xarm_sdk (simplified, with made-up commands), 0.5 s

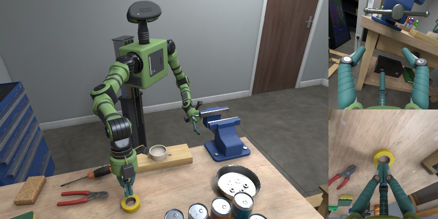R 442 -685 937, 11 -14 -99, 90 43 4, 2. L 448 -68 827, 71 -70 0, -47 -47 75, 90. Camera 817 -1022 1519, -47 73 -49, 86 52 -5
right.set_servo_cartesian([442.4, -684.8, 937.0, 177.9, 9.7, 115.3])
right.set_gripper_position(16)
left.set_servo_cartesian([448.5, -68.0, 826.6, 90.1, -41.8, 45.2])
left.set_gripper_position(753)

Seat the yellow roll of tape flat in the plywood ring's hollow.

right.set_servo_cartesian([446.9, -689.1, 896.4, 178.3, 9.2, 115.4])
right.set_gripper_position(0)
left.set_servo_cartesian([448.9, -68.1, 826.2, 90.1, -41.8, 45.3])
